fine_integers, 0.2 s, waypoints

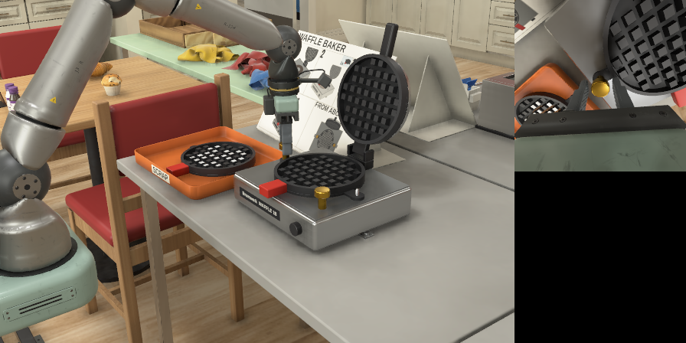R 590 -74 109, 0 0 -100, -49 -87 0, 39. Camera -157 -1135 607, 49 78 -40, 83 -55 -4
59047,-7409,10871,-30401,7867,-40,3934

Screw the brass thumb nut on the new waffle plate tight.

59048,-7406,10971,-31386,826,-34,3934
